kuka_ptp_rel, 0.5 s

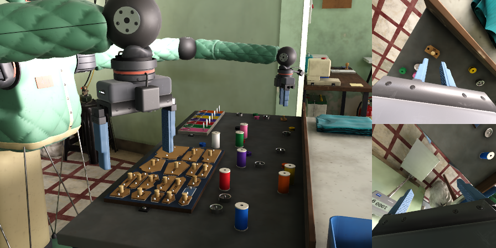R joints 110 60 -102 83 -81 95 -131, 842 -540 1042, 0 0 -100, 45 89 0, 110. L joints 93 62 -95 70 92 -87 -138, 868 672 883, 0 0 -100, 56 -83 0, 30. Torso joints 559. Camera 1153 -1034 1250, -40 88 -27, 91 41 -1

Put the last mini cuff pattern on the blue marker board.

L: PTP_REL {A1 -0.60, A2 -0.26, A3 0.21, A4 -1.39, A5 0.33, A6 0.17, A7 -0.60}
